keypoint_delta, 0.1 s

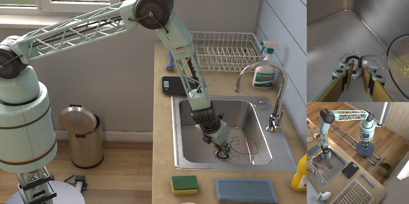R 359 1153 1257, 39 87 31, 70 -6 -71, 24. Base. Camera 1954, 1 58 82, 100 -2 0

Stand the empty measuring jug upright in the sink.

R498497498 B500500500
